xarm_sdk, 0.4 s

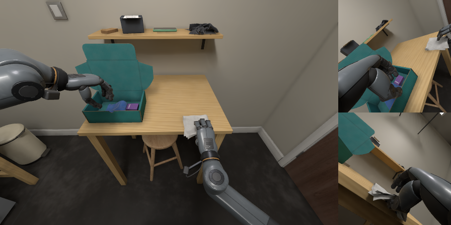R 509 -129 808, 85 0 -52, 52 0 85, 31, tips 17 24 124, 26 72 124, 6 71 124, -15 70 121. L 512 243 967, 18 -12 -98, -81 55 -21, 29, tips 17 -24 123, 26 -70 125, 6 -69 125, -15 -69 121. Base. Head 0 42. Camera 134 0 1250, 74 0 -67, 0 -100 0
right.set_servo_cartesian([509.0, -128.7, 808.2, 121.3, 0.2, 90.1])
right.set_gripper_position(271)
right.move_thumb(16.8, 24.0, 123.9)
right.move_index(25.8, 71.5, 124.4)
right.move_middle(5.6, 70.7, 124.5)
right.move_ring(-14.7, 70.5, 121.2)
left.set_servo_cartesian([512.3, 242.5, 967.0, -167.6, 0.3, -124.3])
left.set_gripper_position(257)
left.move_thumb(17.0, -24.1, 123.3)
left.move_index(25.6, -70.1, 124.7)
left.move_middle(5.6, -69.3, 124.9)
left.move_ring(-14.6, -69.4, 121.3)
base.move(0.0, 0.0, 0.0)
head.move(0.0, 42.0)

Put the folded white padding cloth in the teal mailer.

right.set_servo_cartesian([506.8, -128.7, 803.5, 121.3, 0.2, 90.1])
right.set_gripper_position(160)
right.move_thumb(16.9, 31.0, 123.9)
right.move_index(25.6, 65.4, 124.4)
right.move_middle(5.6, 62.9, 124.5)
right.move_ring(-13.4, 61.4, 121.3)
left.set_servo_cartesian([512.2, 242.5, 966.8, -167.6, 0.3, -124.3])
left.set_gripper_position(256)
left.move_thumb(17.0, -23.4, 123.3)
left.move_index(26.0, -70.4, 124.9)
left.move_middle(5.6, -69.2, 124.9)
left.move_ring(-14.4, -69.3, 121.2)
base.move(-0.1, 0.0, 0.0)
head.move(-0.1, 42.0)
